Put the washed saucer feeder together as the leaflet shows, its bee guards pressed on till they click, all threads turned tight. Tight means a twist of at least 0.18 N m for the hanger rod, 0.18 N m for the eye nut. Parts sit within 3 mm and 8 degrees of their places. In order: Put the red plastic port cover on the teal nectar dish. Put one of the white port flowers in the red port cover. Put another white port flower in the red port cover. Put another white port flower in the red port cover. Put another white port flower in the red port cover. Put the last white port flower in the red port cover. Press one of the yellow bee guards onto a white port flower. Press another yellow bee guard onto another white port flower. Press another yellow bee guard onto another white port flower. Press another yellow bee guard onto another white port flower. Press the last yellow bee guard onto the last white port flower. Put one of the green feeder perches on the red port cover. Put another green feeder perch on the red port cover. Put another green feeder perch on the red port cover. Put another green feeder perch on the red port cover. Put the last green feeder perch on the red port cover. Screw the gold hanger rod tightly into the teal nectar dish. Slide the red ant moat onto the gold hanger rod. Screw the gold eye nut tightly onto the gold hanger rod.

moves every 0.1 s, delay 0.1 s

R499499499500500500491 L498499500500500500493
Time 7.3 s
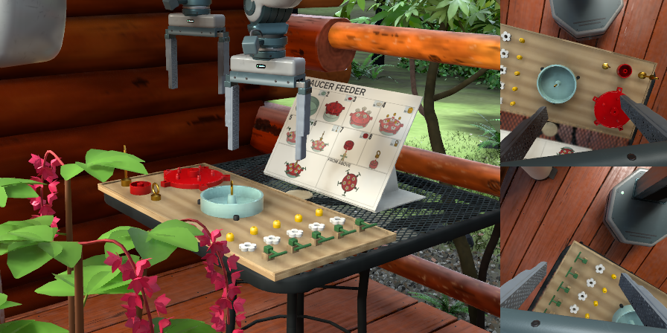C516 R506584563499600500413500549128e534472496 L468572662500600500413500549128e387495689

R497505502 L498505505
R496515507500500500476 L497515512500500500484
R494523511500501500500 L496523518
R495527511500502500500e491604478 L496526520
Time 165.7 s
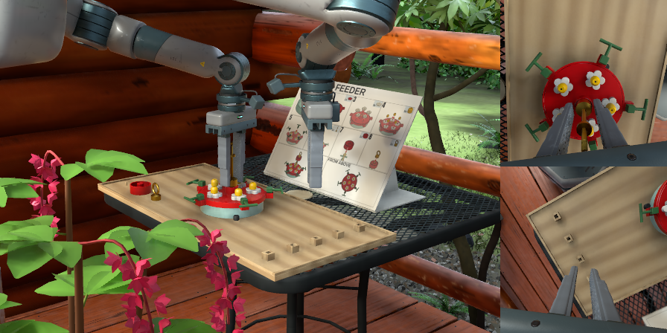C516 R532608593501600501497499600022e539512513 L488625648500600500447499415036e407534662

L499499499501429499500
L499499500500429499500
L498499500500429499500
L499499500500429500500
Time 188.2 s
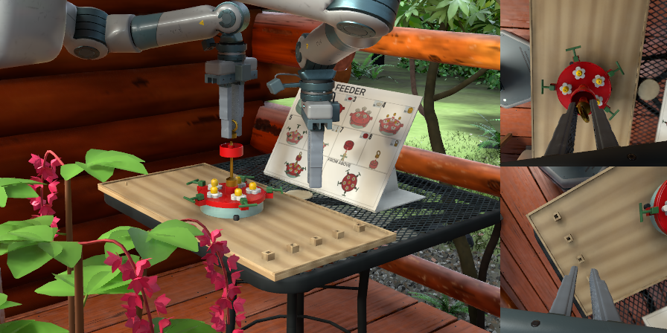C516 R532608593501600501497499600022e539512513 L488597648500600499564501577024e405539662

L499506499
L499506499
L498506500
L498505500
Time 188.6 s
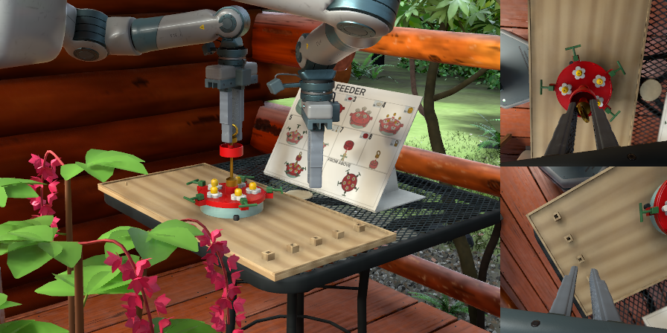C516 R532608593501600501497499600022e539512513 L488599647500600499564501577024e405540661

L499499500
hold
hold
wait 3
L499499500500504500500
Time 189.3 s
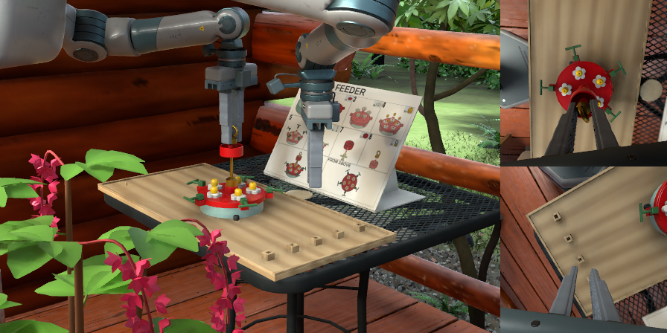C516 R532608593501600501497499600022e539512513 L488600647500600499564501577024e404540661

L499499500500523499500
L499499500500546499500
L499499500500563499500
L499500500500570499500
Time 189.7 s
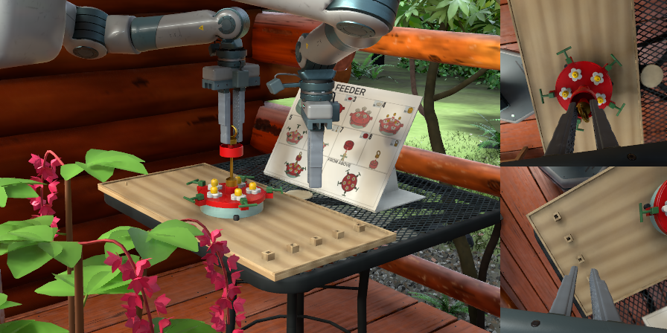C516 R532608593501600501497499600022e539512513 L488600647500600499584500554024e404539662

L499500500500571499500
L499500500500572499500
L499500500500572499500
L499500500500572499500
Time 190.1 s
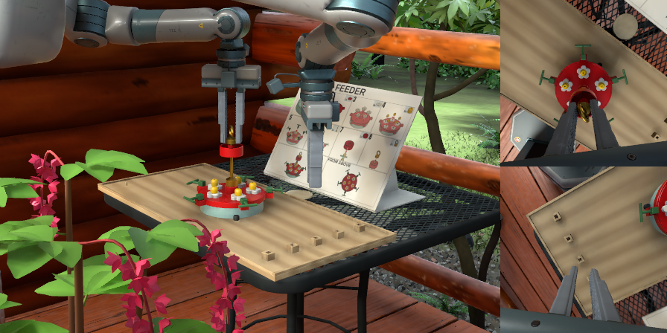C516 R532608593501600501497499600022e539512513 L488600647499600499597500475024e405533665

L499500500500572499500
L499500500500572499500
L499500500500572499500
L499500500500572499500e501491503
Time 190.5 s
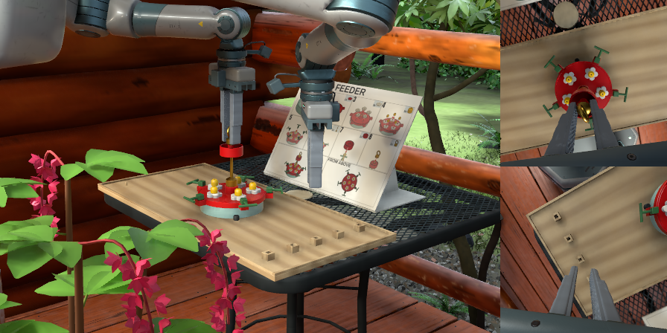C516 R532608593501600501497499600022e539512513 L488600647499600500536500407024e406526668

L499500500500572499500
L499500500499572499500
L499500500499572500500
L499500500500572500500
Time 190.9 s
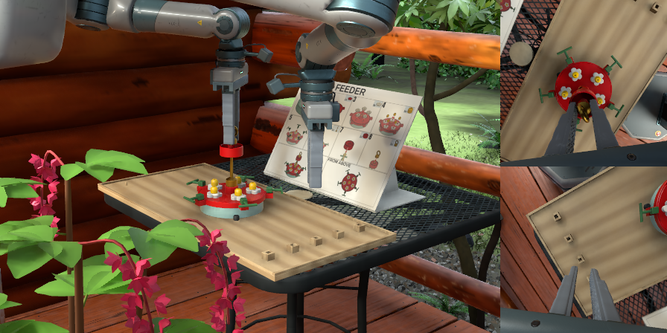C516 R532608593501600501497499600022e539512513 L488600648500600500465500406024e406524669

L499500500500572500500
L499500500500572500500
L499500500500572500500
L499500500500572500500
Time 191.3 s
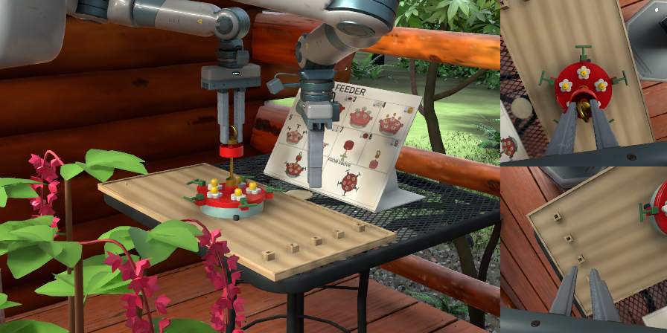C516 R532608593501600501497499600022e539512513 L488600648500600500407500463024e406520670

L499500500500572500500
L499500500500572500500
L499500500500572500500
L499500500500572500500
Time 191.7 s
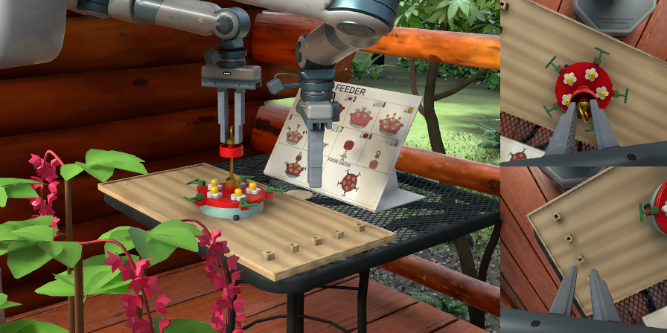C516 R532608593501600501497499600022e539512513 L488600648500600500410500544024e407517670

L499500500500572500500e503498497
L499500500500568500500
L499500500500549499500
L499500500500527499500
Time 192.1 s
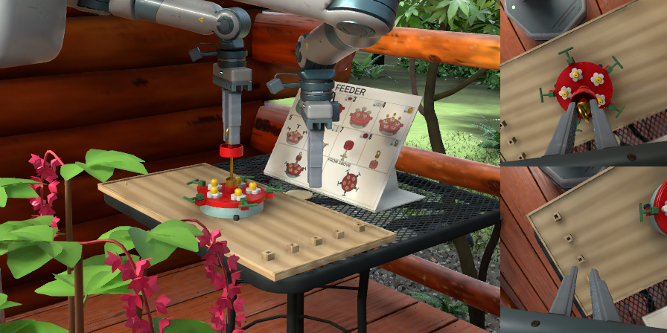C516 R532608593501600501497499600022e539512513 L488600647500600500470500595024e408515670

hold
hold
L499500500500500500500
hold
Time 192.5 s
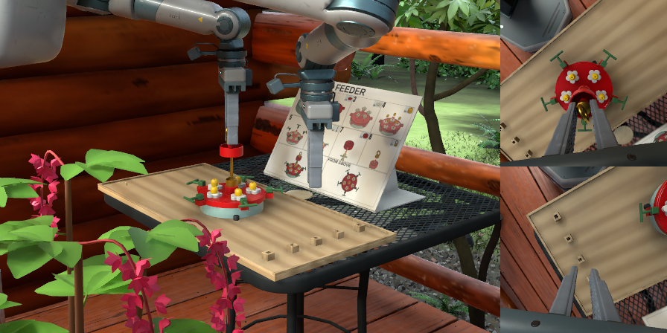C516 R532608593501600501497499600022e539512513 L488600647500600500485500599024e408515670

hold
hold
L499499500500500500500
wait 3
L499499500500478500518
L499500500500456500500
L499500500500438500500
